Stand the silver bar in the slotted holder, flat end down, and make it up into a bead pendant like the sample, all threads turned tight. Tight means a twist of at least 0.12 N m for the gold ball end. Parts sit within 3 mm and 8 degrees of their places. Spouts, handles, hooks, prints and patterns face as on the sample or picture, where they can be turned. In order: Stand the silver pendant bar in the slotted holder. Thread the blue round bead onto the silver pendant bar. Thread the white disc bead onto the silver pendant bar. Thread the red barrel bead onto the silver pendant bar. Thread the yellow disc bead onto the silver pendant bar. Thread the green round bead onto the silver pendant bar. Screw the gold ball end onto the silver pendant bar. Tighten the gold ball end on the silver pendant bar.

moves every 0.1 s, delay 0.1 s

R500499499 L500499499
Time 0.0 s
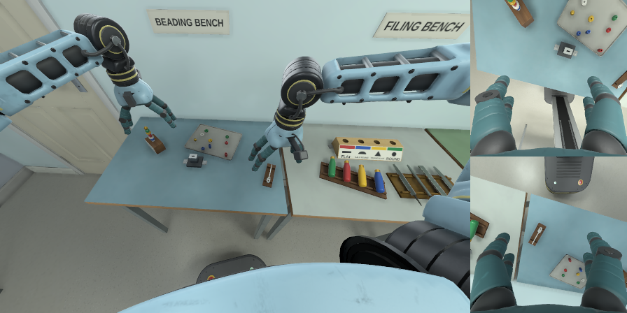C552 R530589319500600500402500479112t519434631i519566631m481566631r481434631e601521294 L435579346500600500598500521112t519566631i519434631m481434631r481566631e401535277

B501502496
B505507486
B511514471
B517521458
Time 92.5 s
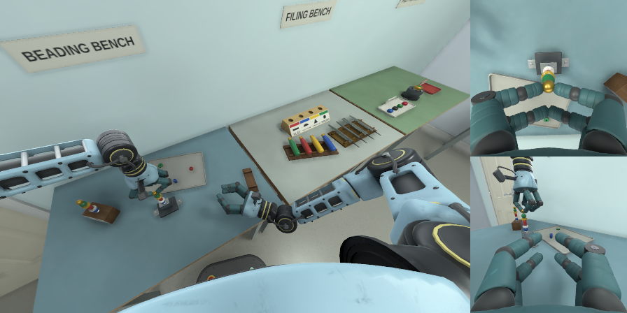C552 R490629309407500537537501593019t519483632i519517631m481517631r481483631e597577299 L432623311500600500408500460011t519513608i519486608m481493608r481506608e382546258

L510501500500556500500e505497509
L511501499500565500500
L512501497500570500500
L512501495501571500500
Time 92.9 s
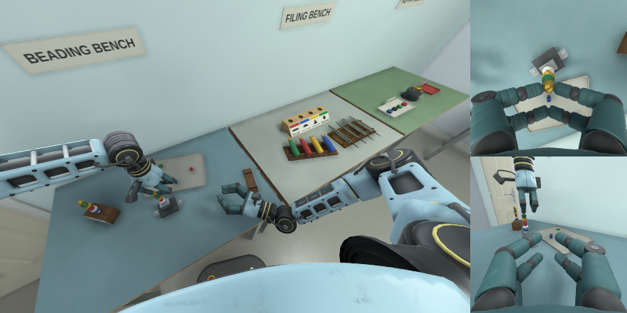C552 R490630309407500537537501593019t519483632i519517631m481517631r481483631e596578299 L435625311500600499402500517011t519513609i519487608m481493608r481506608e383547260

L511500493501572500500
L509500491500572500500e502498502
L507500489500572500500e500496500
L505500488500572500500
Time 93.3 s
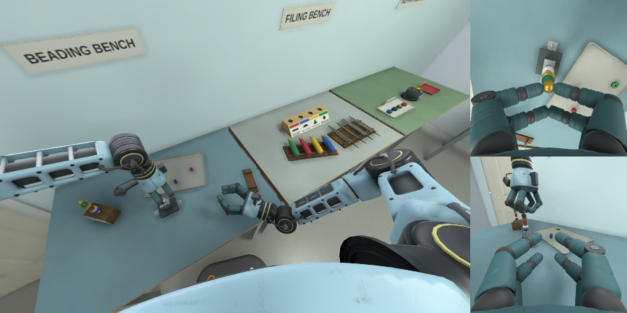C552 R490629309407500537537501593019t519483632i519517631m481517631r481483631e596577299 L439624309499600500442500582010t519513609i519487608m481493608r481506608e384546261

L503500487500572500500
L500501486500572500500
L498501486499572500500
L496501487499572500500e495499491
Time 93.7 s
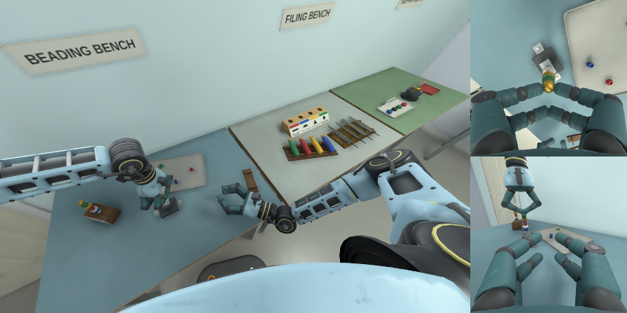C552 R490630309407500537537501593019t519483632i519517631m481517631r481483631e596578299 L439625305499600500517500599011t519513609i519487608m481493608r481506608e383546260

L494500489499572500500e495496491
L492500491500572500500
L490500492499572500500
L489500494500572500500
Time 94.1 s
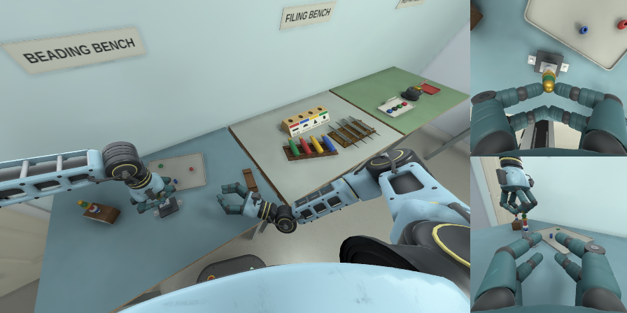C552 R490629309407500537537501593019t519483632i519517631m481517631r481483631e596577299 L437624302499600500582500558010t519513609i519487608m481493608r481506608e382545257

L488500496499572500500
L487500499499572500500e495498490
L487500501499572500500e497497493
L488500503500572500500e499496496
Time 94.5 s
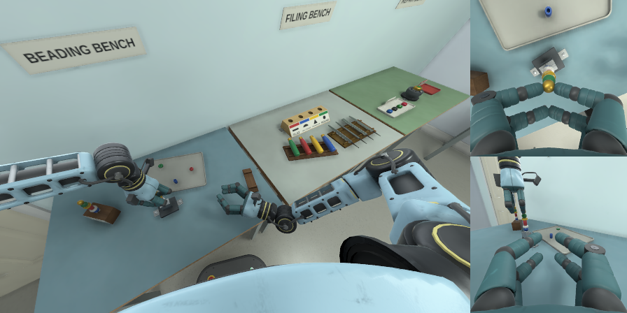C552 R490629309407500537537501593019t519483632i519517631m481517631r481483631e596577299 L434624301500600500599500483010t519513609i519487608m481493608r481506608e380545253

L490500505500571500500
L491501507500571500500
L493501509500572500500
L495500511500572500500
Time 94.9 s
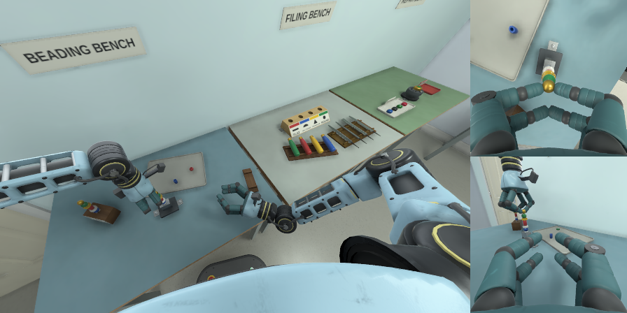C552 R490629309407500537537501593019t519483632i519517631m481517631r481483631e596577299 L431624303500600500558500419010t519513609i519487608m481493608r481506608e379544252

L497500511500572501500e504498508
L500500512500572501500e506497512
L502500511500571501500e507496513
L504500509500561500500
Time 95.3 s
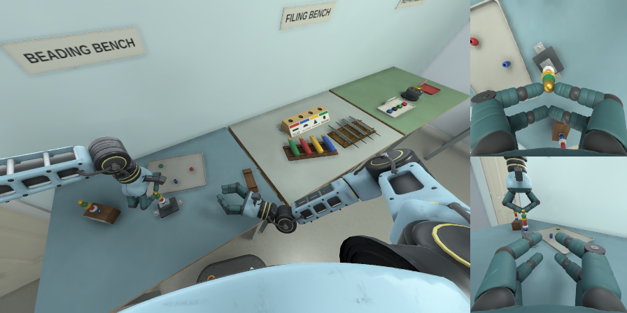C552 R490630309407500537537501593019t519483632i519517631m481517631r481483631e596578299 L430624307500600500484500401010t519513609i519487608m481493608r481506608e380544254

L504500507500549500500
L503500504500531500500
L501500502500517500500
hold
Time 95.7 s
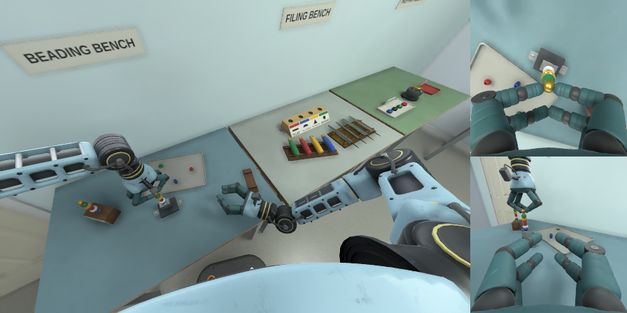C552 R490630309407500537537501593019t519483632i519517631m481517631r481483631e596578299 L431624309500600500438500422010t519513609i519487608m481493608r481506608e382543256

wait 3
Lt500498499i500503499r500498499
L501499499t500499500i500501500m500501500r500499500
Lt500501500i500499500m500499500r500501500
L500499499501498500500t500504500i500497500m500497500r500503500
L499499497501488500500t500506500i500495500m500495500r500505500
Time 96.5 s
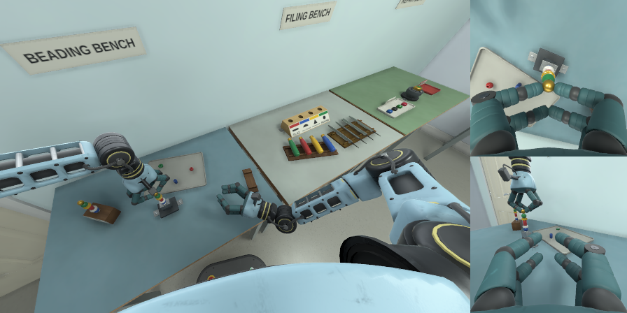C552 R490630309407500537537501593019t519483632i519517631m481517631r481483631e596578299 L431624309500600500435500424012t519514609i519486609m481493608r481507608e382543257

L498499495500475500500t500508499i500492499m500489500r500511500
L497499492500457500500t500503500i500496500m500490501
L497500490500442500500i500499500r500508501e497499493
L499500489500431500500
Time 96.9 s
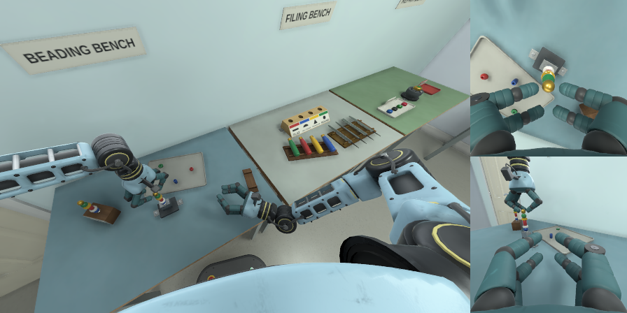C552 R490630309407500537537501593019t519483632i519517631m481517631r481483631e596577299 L430624308500600500453500412025t519521609i519479608m481484608r481515608e381544255

L501500488500426500500m500498500
L503499488500424500500
L505499488500424500500
L507499489500423500500e499502498
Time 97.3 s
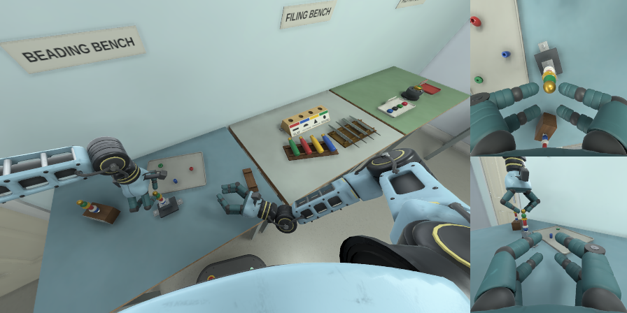C552 R490629309407500537537501593019t519483632i519517631m481517631r481483631e596577299 L430623305500600500528500404023t519520609i519480609m481481609r481519609e380543253

L509500490500423500500e501500502
L511500493500423500500e502499505
L512500495500424500500e503499507
L512500497500424500500
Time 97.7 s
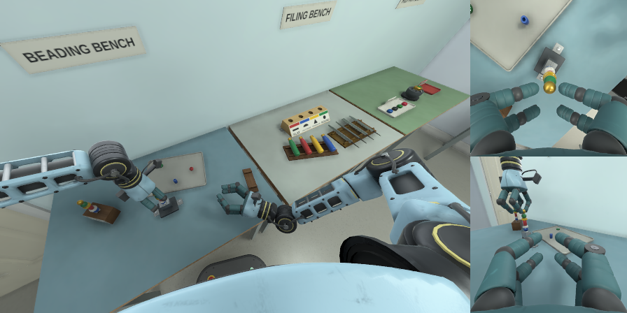C552 R490629309407500537537501593019t519483632i519517631m481517631r481483631e596577299 L432624302500600500590500456023t519520609i519480609m481481609r481519609e380544253

L512500499500423500500
L512499502500423500500
L511499505500423500500e506501512
L510500507500423500500e506499512
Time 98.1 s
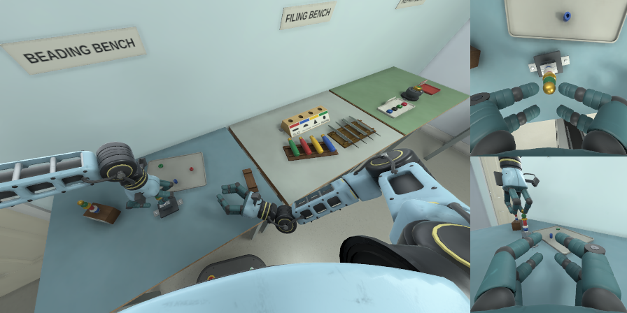C552 R490630309407500537537501593019t519483632i519517631m481517631r481483631e596578299 L436624302500600500593500537023t519520609i519480609m481481609r481519609e381545255

L508499509501423500500
L506500510501423500500
L504499510500424500500
L501500510500424500500
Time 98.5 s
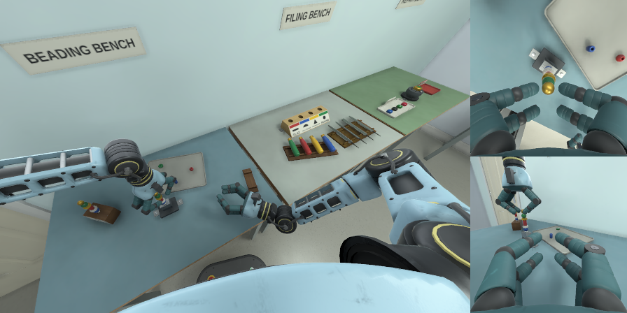C552 R490630309407500537537501593019t519483632i519517631m481517631r481483631e596578299 L439624305500600500534500594023t519520609i519480609m481481609r481519609e383545258

L498499511500424500500e504500506
L496499510500423500500
L494499509500423500500
L492499507500423500500
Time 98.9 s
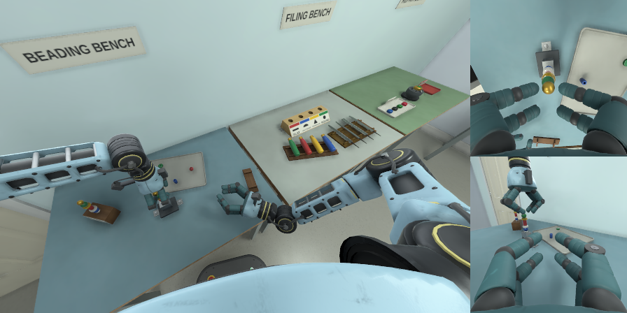C552 R490629309407500537537501593019t519483632i519517631m481517631r481483631e596577299 L439624308500600500454500589023t519520609i519480609m481481609r481519609e384545260

L490500505500423500500
L489500503501423501500e498500497
L489500501501426501500e496499494
L490500499500435500500e498499496
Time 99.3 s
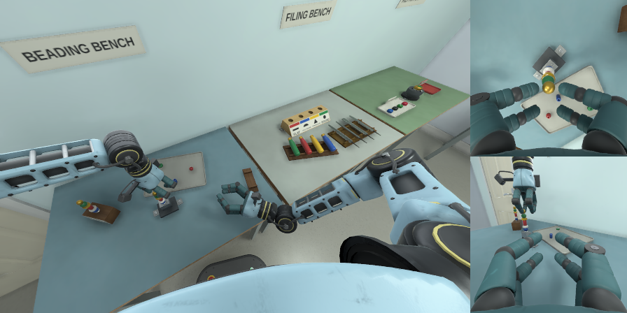C552 R490629309407500537537501593019t519483632i519517631m481517631r481483631e596577299 L436623311500600500403500525023t519520609i519480609m481481609r481519609e383546259

L492500498500448500500
L495499498500467500500
hold
L499499499500493500500
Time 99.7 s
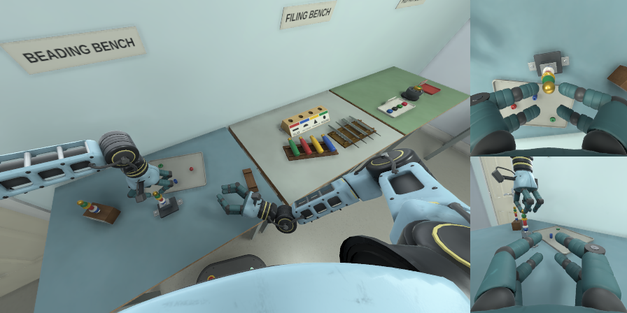C552 R490629309407500537537501593019t519483632i519517631m481517631r481483631e596577299 L433624310500600500407500464023t519520609i519480609m481481609r481519609e382546258

hold
hold
hold
hold
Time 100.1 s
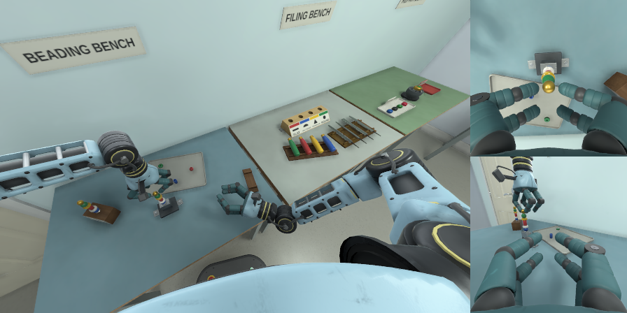C552 R490629309407500537537501593019t519483632i519517631m481517631r481483631e596577299 L433624310500600500409500458023t519520609i519480609m481481609r481519609e382546258

L501501499t500495500i500504500m500505500r500495500
hold
Lt500495500i500504500m500505500r500495500
L500501499t500495500i500504500m500505500r500495500
Lt500495500i500504500m500505500r500495500
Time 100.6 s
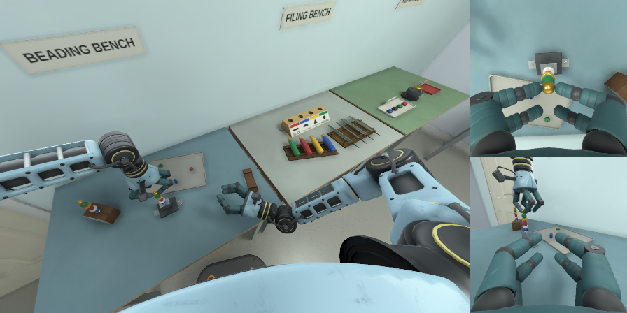C552 R490629309407500537537501593019t519483632i519517631m481517631r481483631e596577299 L433624310500600500409500458014t519515609i519484609m481485609r481515609e382546258

L500500499t500501500i500499500m500505500r500495500
Li500499500m500505500r500495500
Lm500505500r500495500
Lm500505500r500495500
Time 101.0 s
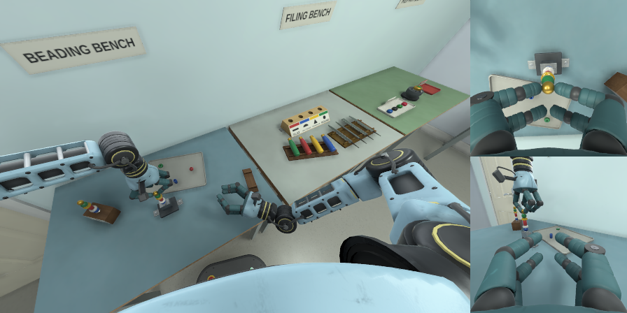C552 R490629309407500537537501593019t519483632i519517631m481517631r481483631e596577299 L433624310500600500409500458015t519515609i519484609m481491609r481509609e382546258

L501500499500502500500t500499500i500501500m500500499r500500499
L502500500500512500500t500497498i500503498m500501498r500498497
L504500500500525500500t500496497i500505497m500503496r500497496
L507500500500543500500t500497498m500503497
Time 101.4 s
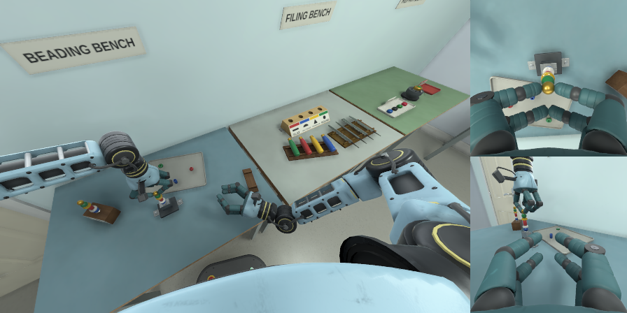C552 R490629309407500537537501593019t519483632i519517631m481517631r481483631e596577299 L433624311500600500407500464013t519514609i519485608m481493608r481507608e382546258

L510499500500558500500m500503498r500497498
L511499498500569500500e505497508
L512499496500574500500e504496507
L511499494500576500500e503495505
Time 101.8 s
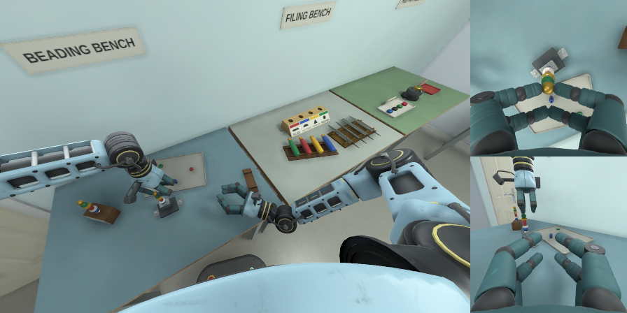C552 R490630309407500537537501593019t519483632i519517631m481517631r481483631e596578299 L436625311500600500403500525012t519513608i519485608m481493607r481506607e383547260

L510499491500577500500
R500500499 L508499490500577500500
L506499488500577500500
L503499488500576500500
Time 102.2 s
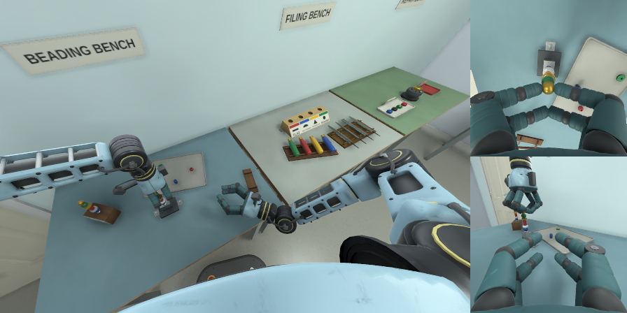C552 R490630309407500537537501593019t519483632i519517631m481517631r481483631e596578299 L439625308499600500453500588012t519514608i519485608m481493607r481506607e384546261

L501500487500576500500e498497495
L498500487500577500500e496496493
L496499487500577500500
L494499489499577500500
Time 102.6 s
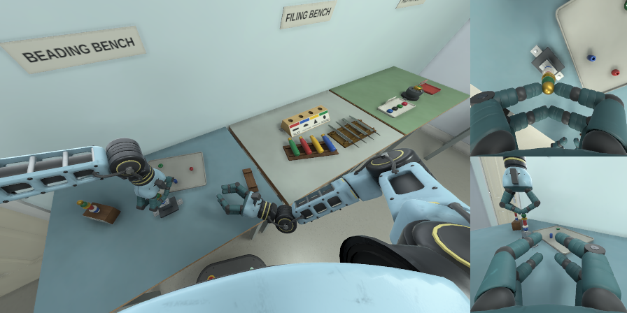C552 R490629309407500537537501593019t519483632i519517631m481517631r481483631e596578299 L439624305500600501534500594012t519514608i519485608m481493607r481506607e383545259

L492499490499577500500
L490499493500577500500
L489499494500577500500e495498489
L489499497500577500500e496498491
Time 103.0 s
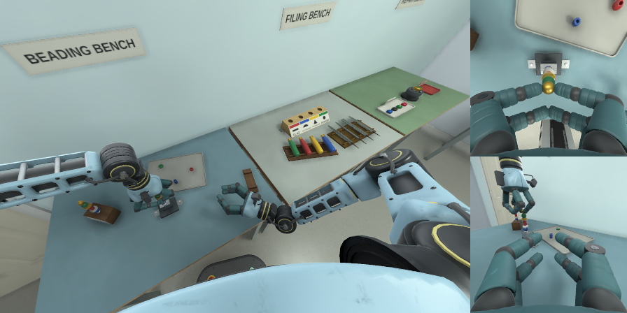C552 R490630309407500537537501593019t519483632i519517631m481517631r481483631e596578299 L436625302500600500593500537012t519513608i519485608m481493607r481506607e381545256

L488499499500576500500e497495493
L489499502500576500500
L490499505500577500500
L491500507500577500500
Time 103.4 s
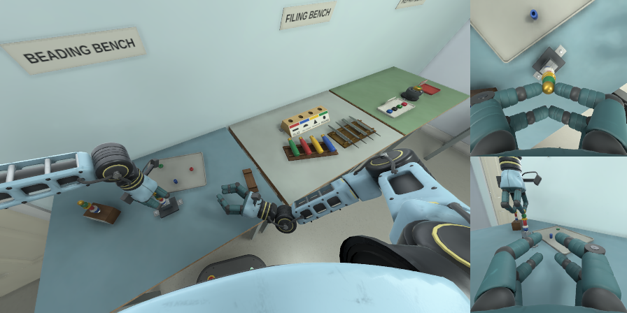C552 R490630309407500537537501593019t519483632i519517631m481517631r481483631e596578299 L433625302500600500590500457012t519513608i519485608m481493607r481506607e380544253

L493499508500577500500
L495499510500577500500
L497499510500577500500e504497507
L499499511500577500500e505496509
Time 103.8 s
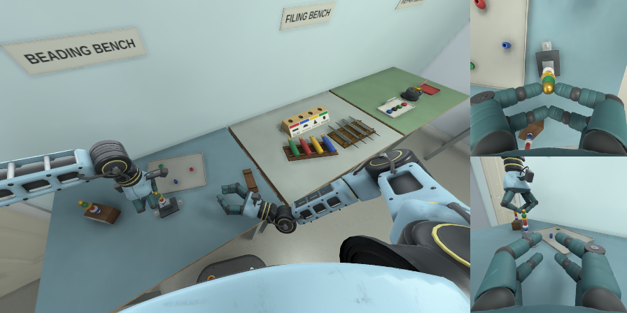C552 R490630309407500537537501593019t519483632i519517631m481517631r481483631e596578299 L430625305500600500528500404012t519513608i519485608m481493607r481506607e380545253

L502499511500575500500e506496511
L503499509500565500500e505496509
L503499507501552500500
L503499504501534500500
